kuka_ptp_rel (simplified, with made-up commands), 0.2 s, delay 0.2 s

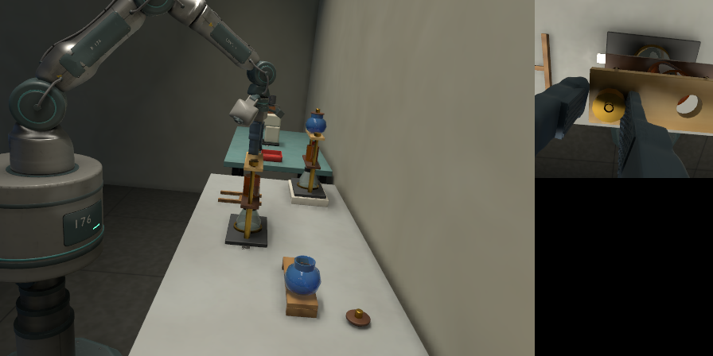R joints -40 37 87 0 56 -146, 498 392 259, 0 0 -100, 11 -99 0, 34. Torso joints 179. Base. Camera 886 -836 557, -25 92 -29, 95 29 10

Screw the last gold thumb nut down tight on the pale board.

PTP_REL {A1 -0.40, A2 -0.19, A3 0.54, A4 0.05, A5 -0.20, A6 22.31}
GRIP(14.0)
